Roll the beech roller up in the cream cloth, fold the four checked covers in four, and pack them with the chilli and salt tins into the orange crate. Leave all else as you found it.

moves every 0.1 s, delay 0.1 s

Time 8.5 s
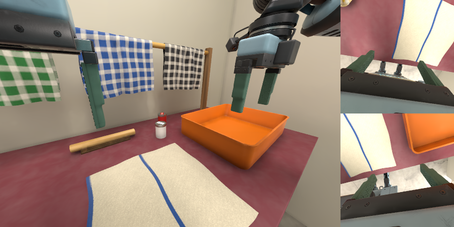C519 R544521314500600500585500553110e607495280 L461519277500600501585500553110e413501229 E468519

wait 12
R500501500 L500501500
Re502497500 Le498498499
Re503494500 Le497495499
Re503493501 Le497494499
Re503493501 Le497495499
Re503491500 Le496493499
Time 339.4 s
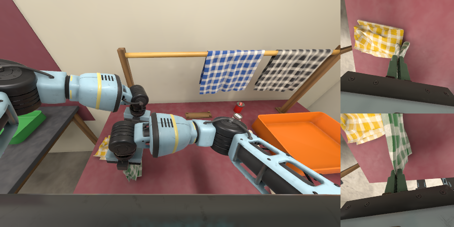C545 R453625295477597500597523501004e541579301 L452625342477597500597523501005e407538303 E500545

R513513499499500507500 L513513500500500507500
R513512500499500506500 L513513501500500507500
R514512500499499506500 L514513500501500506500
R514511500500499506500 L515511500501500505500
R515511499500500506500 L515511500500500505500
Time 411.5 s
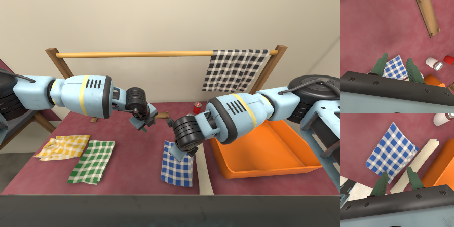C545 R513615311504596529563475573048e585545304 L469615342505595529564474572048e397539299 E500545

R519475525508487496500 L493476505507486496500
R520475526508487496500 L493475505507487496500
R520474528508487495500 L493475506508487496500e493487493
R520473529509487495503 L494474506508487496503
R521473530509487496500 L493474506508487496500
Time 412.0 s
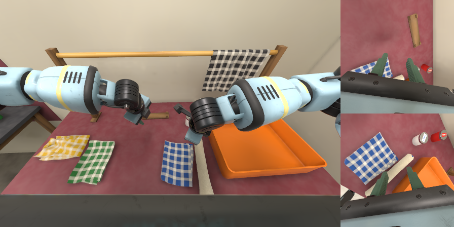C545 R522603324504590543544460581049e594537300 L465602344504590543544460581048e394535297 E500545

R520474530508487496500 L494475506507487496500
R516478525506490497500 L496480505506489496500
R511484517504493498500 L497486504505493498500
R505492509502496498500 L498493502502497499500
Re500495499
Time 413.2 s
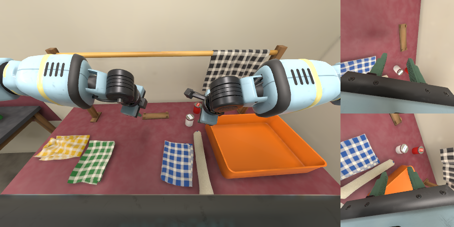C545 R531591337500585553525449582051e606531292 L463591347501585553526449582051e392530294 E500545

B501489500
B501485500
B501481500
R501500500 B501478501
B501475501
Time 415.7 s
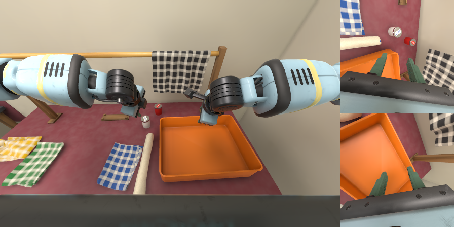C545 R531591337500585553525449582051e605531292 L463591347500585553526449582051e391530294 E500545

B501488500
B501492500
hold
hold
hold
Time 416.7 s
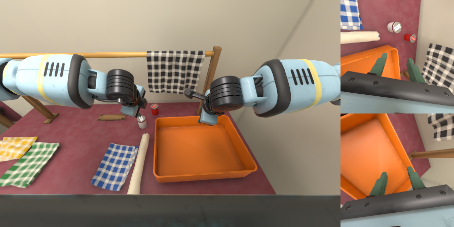C545 R531591337500585553525448582051e605531292 L463591347500585553525449582051e391530294 E500545

R501477524506497498500 L505469519502497498500
R502473530507497497500 L506464523502497498500
R502472532507497497500 L506462525502497498500
R502472531508496497500 L506464525502496497500
R502472530508496497500e497489498 L506466525502496497500
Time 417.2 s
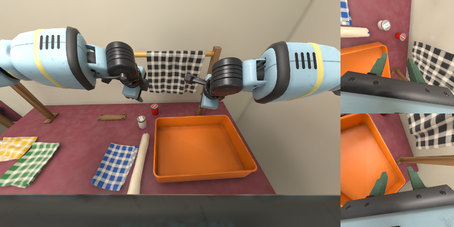C545 R532579350501579561519440578051e604527292 L465575357501583555520446582051e395525295 E500545

R503473529508497497500 L506468524502496497500
R502475528508497497500 L506470524502496498500
R502477528508496497500 L505473524502496498500
R502476528509497497500 L505474524502497498500
R502476526509498498500 L505476523502497498500e517492503
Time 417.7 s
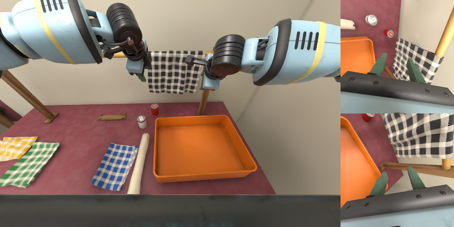C545 R533565365501569572510428569051e602523292 L468558370501582558511443581051e404520297 E500545

R502478525509498498500 L505478523502497498500e519492503
R502479525509498498500 L504479522502498498500
R502479524509498498500 L504480522501498498500
R502481523509498497497e494496502 L504483522501498498497
R502481523510498498500e495497502 L504484522502498499500
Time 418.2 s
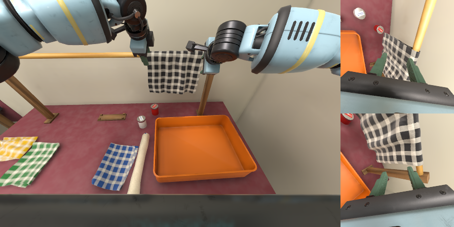C545 R535552380501556583504417556051e599521293 L471545383501580560504440580050e416517299 E500545

R501481521509498498500e495498502 L504486521502498499500
R501486516507499498500 L503489516501498499500
R501490511505499499500 L502493511501498499500
R500497506
R500499502501500500500
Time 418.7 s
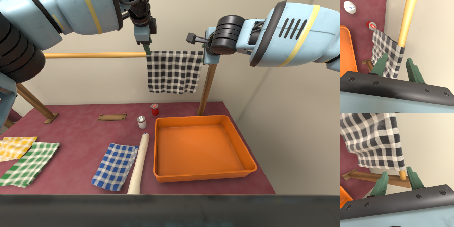C545 R536545389500545589499411545048e597521293 L472540391501579561500439579048e425516301 E500545

L500499500
R500500499
hold
hold
R502502506 L499504504
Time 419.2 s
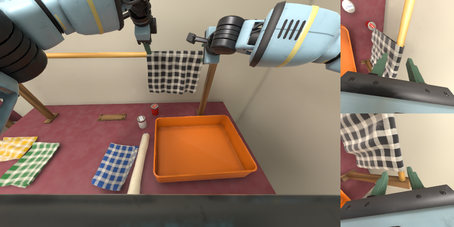C545 R536545389500544590499410544048e597521294 L472539392501579561500439579048e425516301 E500545

R503504513 L497509509
R504507519 L497513514
R503508522500500500497 L497514516500500500497
R503508521 L498515514
R502507518501500500495 L499514512500500500496
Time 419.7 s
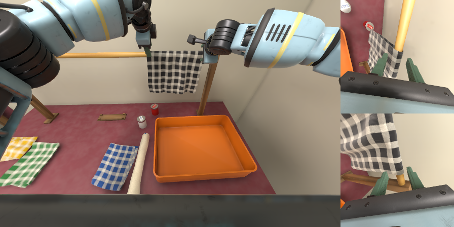C545 R538548399501544590499410544045e593525297 L471546398500579561500439579045e429521303 E500545

R500506515 L500513510
R500506513 L499511509
R500505510 L500508507
R499504506 L500506504
L500503502
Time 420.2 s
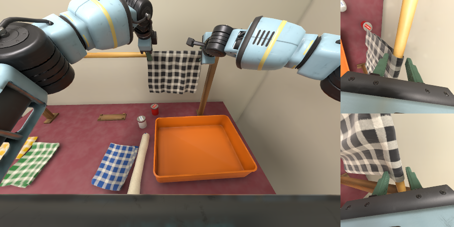C545 R538551405500544590499410544043e590527299 L471551402501579561500439579043e432524304 E500545

hold
hold
hold
hold
hold
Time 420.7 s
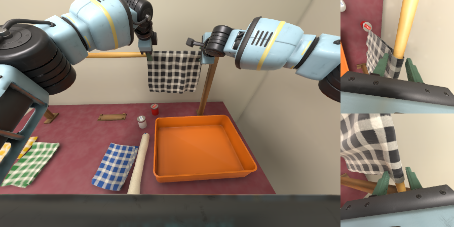C545 R538551405500544590499410544043e590528299 L471551403500579561500439579043e432525305 E500545

hold
hold
hold
hold
hold
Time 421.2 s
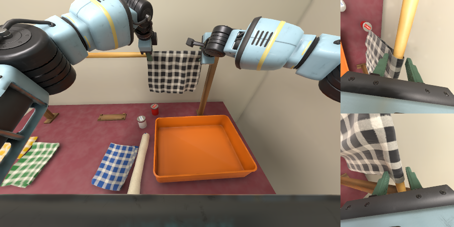C545 R538551405500544590499410544043e590528299 L471551403500579561500439579043e432525305 E500545

hold
R500500500500500500495 L500500500500500500495
hold
R500500500500500500495 L500500500500500500495
hold
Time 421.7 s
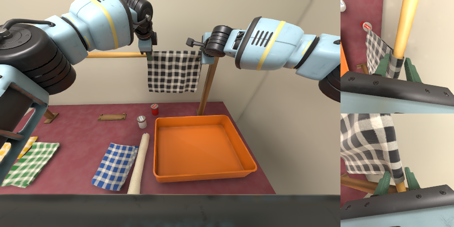C545 R538551405500544590499410544033e590528299 L471551403500579561500439579035e432525305 E500545

R500500500500500500495 L500500500500500500495
hold
R500500500500500500495 L500500500500500500495
hold
R500500501500500500495 L500499501500501500495
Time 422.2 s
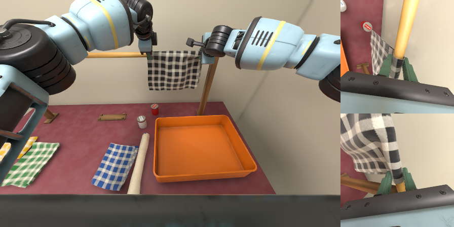C545 R538551405500544590499410544028e590528299 L471551403500579561500439579027e432525305 E500545

hold
hold
R500500500 L500498500
R500499499e500496499 L500497499
R500499498 L500496498
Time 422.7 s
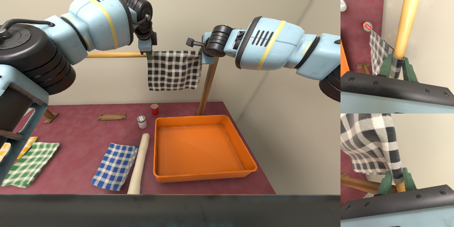C545 R538551405500544590499410544028e590527299 L471551403501579561500439579027e432525304 E500545

R500498496 L500495497
R501498496 L500494497
R500498496500500501505 L500493496
R500498495 L500493496
R500497495500500500500 L500494497
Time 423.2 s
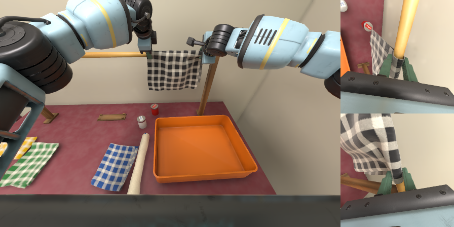C545 R538550403500544590500410544027e591526298 L471550401501580561500439580027e431524304 E500545

R500498495 L500495497
R500498496 L500493497
R500499497500500500505 L500494497
R500500500500500500505 L500497500501500500500
R500502502500500500505 L500504502500500500495
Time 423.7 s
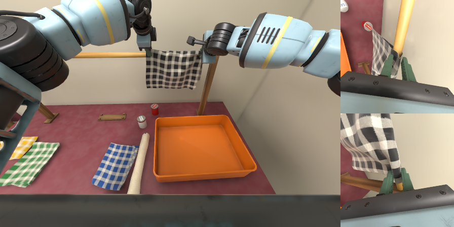C545 R538549402500544590499410544018e591526299 L471547401501579562500438579022e430523304 E500545

R500502501500500500505 L501506502
R500501501500500500505
R500501502500500500505 L500500502500500500495
R500501501 L499499501
R500500501500500500505 L499501502500500500496
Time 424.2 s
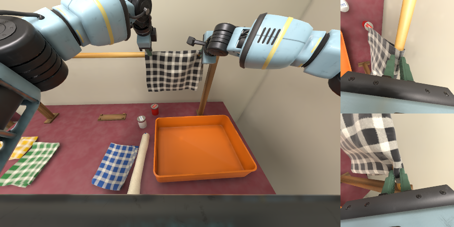C545 R537549402500544590499410544014e592526298 L471547400501579561500439579014e430522304 E500545

R500500500 L499500501
L499501501500500500497
R501499500
R501499500 L500503501500500501497
R500499499 L500502500
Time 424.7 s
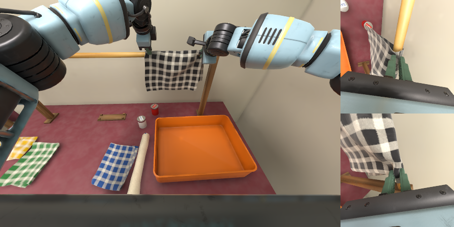C545 R538549401500544590499410544013e592525298 L471546400501579562500438579006e430522304 E500545

L499504500499500500497
R500498499
L499505498
R500498498 L499504498
R499498498 L500503498
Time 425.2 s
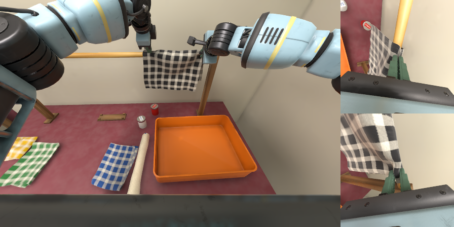C545 R538549400500544590499410544013e593525297 L471545399501578563500437578002e429521303 E500545

R499498498 L500503498498500501505
R499499498 L500502497
R500499499
hold
hold
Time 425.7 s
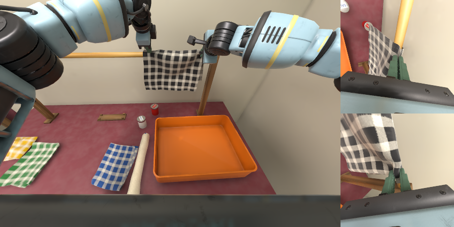C545 R538548399500544590499410544013e593525297 L471545399501579562500438579002e429521303 E500545

L500502500500500500500
hold
hold
hold
hold
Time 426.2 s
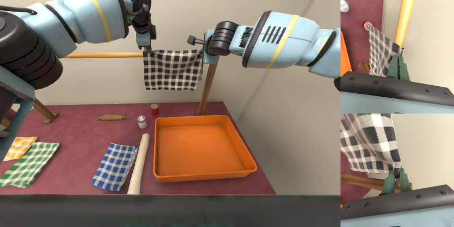C545 R538548399500544590499410544013e593525297 L471545399501579562500438579003e428521303 E500545

hold
hold
hold
hold
hold
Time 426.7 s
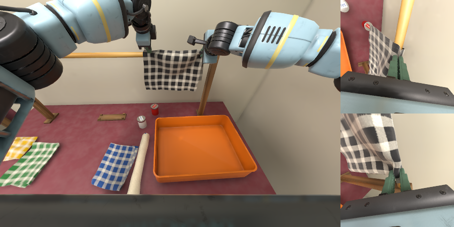C545 R538548399500544590499410544013e593525297 L471545399501579562500438579003e428521303 E500545

hold
hold
R500500500500500500490
hold
hold
R500500500500500500494
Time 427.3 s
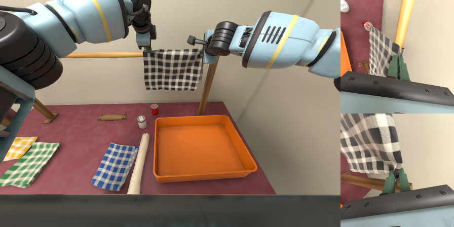C545 R538548399500544590499410544012e593525297 L471545399501579562500438579003e428521303 E500545

R500500500500500500494
R500500500500500500494
hold
hold
hold
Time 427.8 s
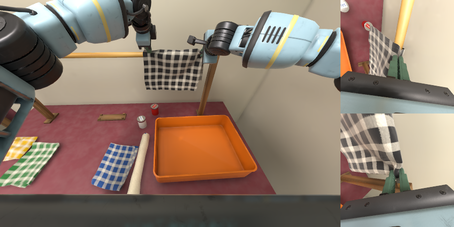C545 R538548399500544590499410544012e593525297 L471545399501579562500438579003e428521303 E500545

hold
R500498496499500500504 L499499496500500500504
R500495491498500500500 L499497491
R500493486497500500504 L498496485
R499493482496500500500 L498495480501500500500
R499494479495501500500 L498497479502500500500
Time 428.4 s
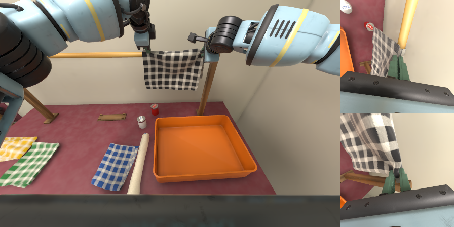C545 R538546395500547589499411547013e595523295 L470544394501578562500438578002e424519302 E500545

R498496478495501500500e505490493 L498500479
R498499478495500500500e505490493 L497501478
R499500477495500500500 L497500477500500500500
R499502475493500500500 L497502475
R497505473492500500500 L497504473
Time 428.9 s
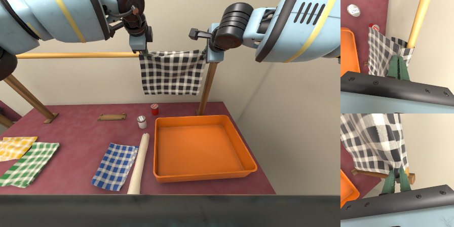C545 R537545382500554584500416554013e598519292 L469544382501577564500436577002e412516298 E500545

R497507472491500500500 L496506471499500500500
R497508471491500500500 L495509471498500500500e482496491
R497509471491500499500 L495510472498500500500e482496490
R497511472492500499500 L496511473498500500500
R497511474492500500500 L496512475497500500500
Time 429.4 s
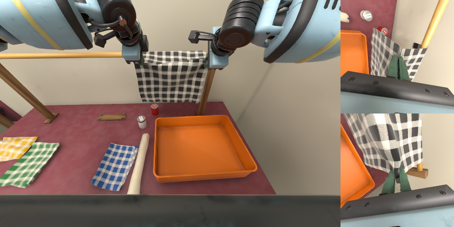C545 R534549365500568573499427568013e602516288 L467548365501578562500438578002e400514293 E500545

R498513477492501500500e502497497 L496514478497500500500
R498514479492501500500e502497497 L497515479497500500500
R498516479493500500500 L497517479497500500500
R498519480493500500500 L497519480497500500500
R498521481493500500500 L497520482497500500500
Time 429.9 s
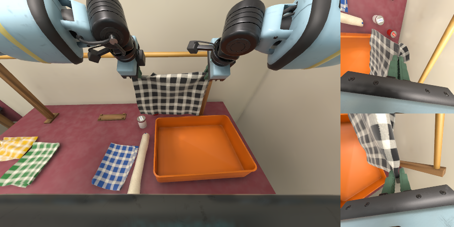C545 R533557355501576564500436576013e603516288 L465556355501581559500441581002e396516291 E500545

R498522482493500500500 L497521483497500500500
R498522483493500500500 L497521484497500500500
R499519487494500500500 L498518488497500500500
R500513492496500500500 L499513492
R500507497 L500507496
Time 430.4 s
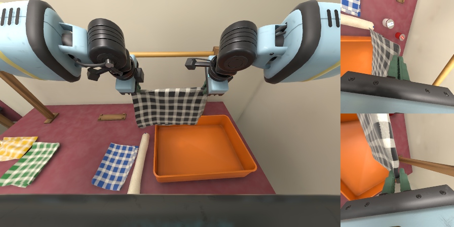C545 R532567347501583555500445583013e604519289 L464567347501584555500445584002e392520290 E500545

R500502499 L500502499
hold
hold
hold
hold
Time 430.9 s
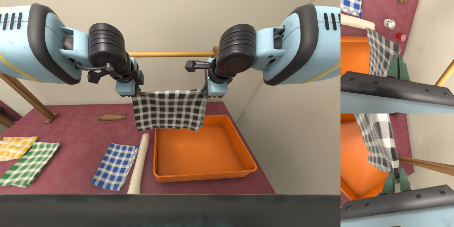C545 R532568346501584554500446584013e604520289 L464568346501584555500445584002e391520290 E500545

hold
hold
hold
hold
hold
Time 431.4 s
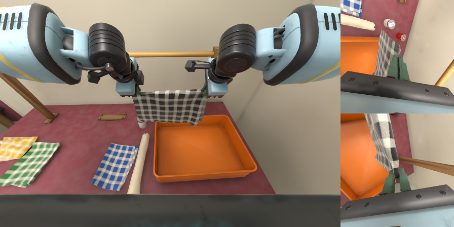C545 R532568346501584554500446584013e604520289 L464568346501584555500445584002e391520290 E500545

hold
hold
hold
hold
hold
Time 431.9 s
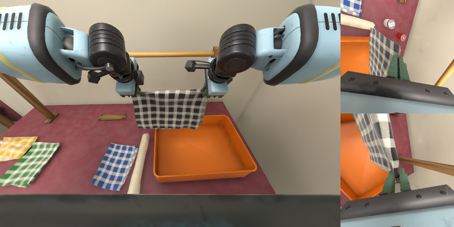C545 R532568346501584554500446584013e604520289 L464568346501584555500445584002e391520290 E500545

hold
hold
hold
B500502500
B500504500
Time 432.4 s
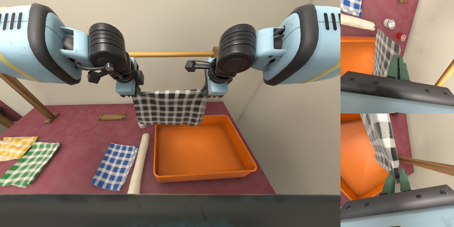C545 R532568346501584554500446584013e604520289 L464568346501584555500445584002e391520290 E500545

B500507500
B500509500
B499511500
B499514501
B500517501
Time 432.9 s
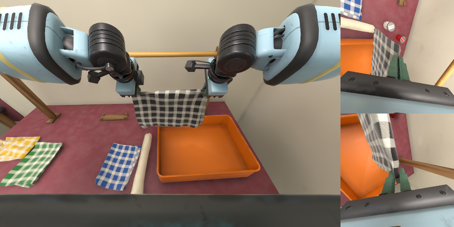C545 R532568346500584554500446584013e605520289 L464568346501584554500446584002e392520290 E500545

B500519500
B499521500
B499523500
B499525501
B499527501
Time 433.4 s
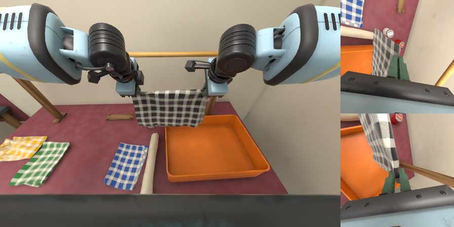C545 R532568346500584554500446584013e605520289 L464568346501584555500445584002e392520290 E500545

B499529501
B499531500
B499532500
B499534501
B499535501
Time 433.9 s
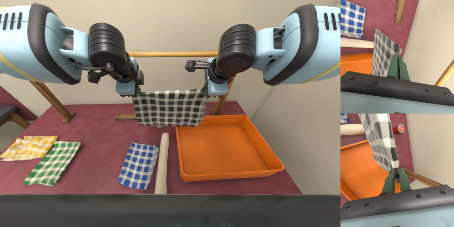C545 R532568346501584554500446584013e606520289 L464568346501584555500445584002e393520290 E500545

B499536501
B499538501
B499539501
B499539501
B499539501
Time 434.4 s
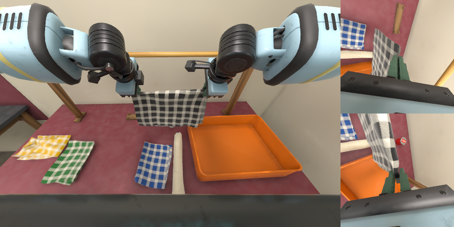C545 R532568346501584554500446584013e606520289 L464568346501584555500445584002e393520290 E500545

B499540500
B499540500
B499540501
B498540501
B498540501
